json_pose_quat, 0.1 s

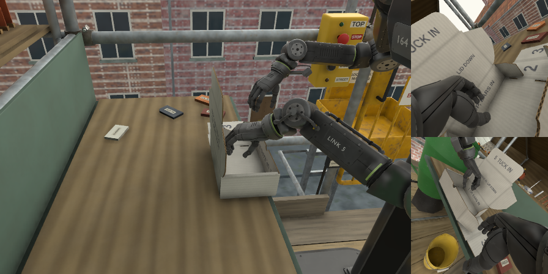R 311 -331 107, 10 6 -99, 87 49 12, 64, tips 13 1 104, 17 77 105, 3 77 105, -11 78 102, -24 79 90. L 442 -111 94, 22 -11 -97, -87 44 -24, 26, tips 13 -20 104, 18 -59 105, 3 -59 105, -10 -59 102, -23 -61 91. Base. Camera 605 507 559, -10 -83 -56, -99 11 1
{"right": {"position": [0.311, -0.331, 0.107], "rotation": [0.030, 0.504, 0.861, 0.053], "gripper": 0.064, "thumb": [0.013, 0.001, 0.104], "index": [0.017, 0.077, 0.105], "middle": [0.003, 0.077, 0.105], "ring": [-0.011, 0.078, 0.102], "little": [-0.024, 0.079, 0.090]}, "left": {"position": [0.442, -0.111, 0.094], "rotation": [0.065, -0.520, 0.846, -0.102], "gripper": 0.026, "thumb": [0.013, -0.020, 0.104], "index": [0.018, -0.059, 0.105], "middle": [0.003, -0.059, 0.105], "ring": [-0.010, -0.059, 0.102], "little": [-0.023, -0.061, 0.091]}, "base": [0.000, 0.000, 0.000]}

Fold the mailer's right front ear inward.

{"right": {"position": [0.306, -0.323, 0.080], "index": [0.017, 0.078, 0.105]}, "left": {"position": [0.441, -0.110, 0.051], "rotation": [0.063, -0.522, 0.844, -0.104], "thumb": [0.013, -0.019, 0.104], "middle": [0.003, -0.058, 0.105], "little": [-0.023, -0.060, 0.091]}}
